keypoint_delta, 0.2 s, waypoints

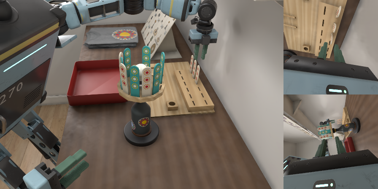R -146 466 353, 61 1 79, 0 100 -1, 30. L 257 518 958, -2 100 -1, 99 2 11, 22. Base. Camera 695, 0 61 79, 100 1 0

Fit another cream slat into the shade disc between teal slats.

R500500500499499500499499500 L502520498503500500503501500
